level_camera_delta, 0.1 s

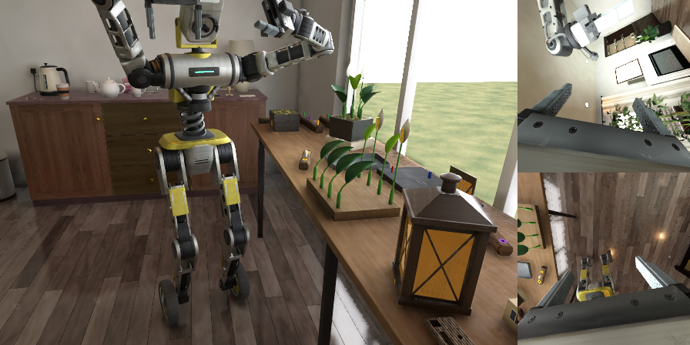R -218 2 1024, 0 100 0, -89 0 -45, 110. L -14 -71 1037, -69 -23 -68, 28 79 -55, 110. Base. Camera 1315, 0 35 94, 100 -1 0

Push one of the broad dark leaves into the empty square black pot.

R500500500 L556525455543482554500 B500500500
